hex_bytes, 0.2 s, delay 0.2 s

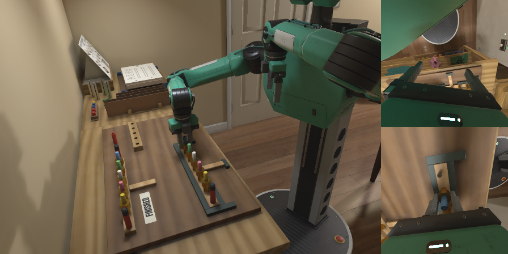R -66 596 901, 0 100 0, 94 0 33, 31. L 266 384 881, 1 100 1, -6 1 -100, 110. Base. Camera 678, -4 50 87, 100 8 0

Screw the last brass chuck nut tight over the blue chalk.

8008008008027FC80C961800800800800800800000800800800
